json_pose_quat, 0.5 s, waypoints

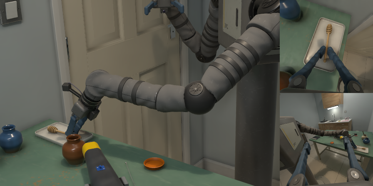R 298 -227 373, 21 98 -7, 98 -21 0, 124. L 707 60 21, 43 -37 -82, -66 -75 0, 7. Camera 679 1537 700, -14 -93 -35, -98 17 -5
{"right": {"position": [0.298, -0.227, 0.373], "rotation": [0.429, -0.568, -0.460, -0.530], "gripper": 0.124}, "left": {"position": [0.707, 0.060, 0.021], "rotation": [0.104, 0.894, -0.336, 0.277], "gripper": 0.007}}

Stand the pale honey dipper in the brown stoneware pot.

{"right": {"position": [0.299, -0.227, 0.373]}, "left": {"position": [0.705, 0.063, 0.064], "rotation": [0.100, 0.895, -0.341, 0.269], "gripper": 0.000}}
